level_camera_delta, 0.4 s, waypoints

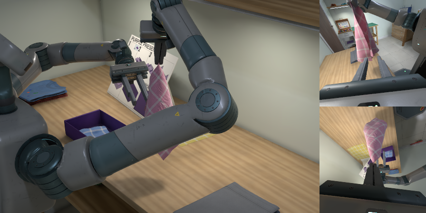R -19 523 1526, -10 80 60, -99 -6 -9, 2. L -87 694 1609, 31 40 -87, -94 0 -33, 35. Base. Camera 1754, -1 41 91, 100 3 0

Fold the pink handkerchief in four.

R500500500500500500498 L512506463501488500495 B500500500
